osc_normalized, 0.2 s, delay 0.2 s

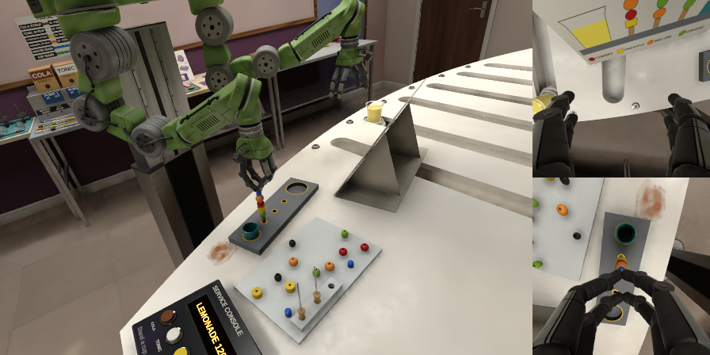R 408 -79 144, 0 0 -100, -98 -19 0, 0, tips 19 -5 146, 18 8 147, -18 8 146, -18 -4 146. L 446 442 242, 0 0 -100, -28 -96 0, 126, tips 18 74 147, 18 -74 147, -18 -74 147, -18 74 147. Base. Camera 881 -604 595, -55 65 -52, 80 58 -14

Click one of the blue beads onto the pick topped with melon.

[-0.004, 0.000, -0.011, 0.000, 0.000, 0.000, 1.00, 0.000, 0.008, -0.003, 0.000, 0.000, 0.000, 0.000, 0.000, 0.000, 0.000, 0.006, -0.002, -0.002, 0.001, 0.000, 0.000, 0.000, 0.000, -1.00, 0.000, 0.000, 0.000, 0.000, 0.000, 0.000, 0.000, 0.000, 0.000, 0.000, 0.000, 0.000, 0.000, 0.000, 0.000]
